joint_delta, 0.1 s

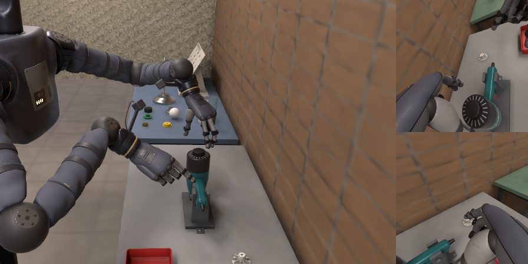R joints 41 37 -62 130 5 -87 124, 510 -72 220, 44 55 -71, 78 -62 0, 72, tips 15 -12 123, 15 106 124, 6 44 74, -10 40 66, -22 39 60. L joints 61 43 -56 106 64 -73 13, 551 129 236, 0 2 -100, -75 66 1, 94, tips 15 8 124, 23 -101 126, 6 -102 126, -10 -40 66, -21 -39 60. Torso joints 738. Camera 612 -1001 735, -5 92 -39, 100 8 5

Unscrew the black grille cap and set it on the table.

R499501500500499501500499t500500500i500500500m500500500r500500500l500501501 L538498476401712521161501t500500500i500500500m500500500r500499501l500500500
